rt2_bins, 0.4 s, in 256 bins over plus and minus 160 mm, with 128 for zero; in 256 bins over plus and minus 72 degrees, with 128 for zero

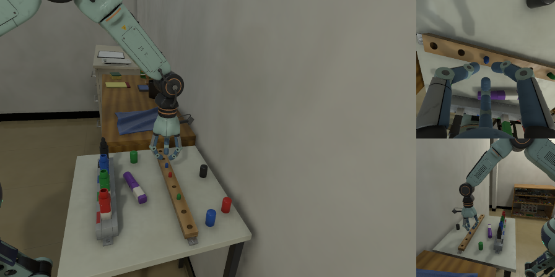R 535 89 74, 0 0 -100, -25 -97 0, 24, tips 0 -20 147, 17 10 147, -17 10 146. Base. Camera 375 -611 519, 36 81 -46, 93 -35 11

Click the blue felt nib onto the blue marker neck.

0 131 127 122 128 128 129 212 128 128 128 128 128 128 128 128 128 128 128 128
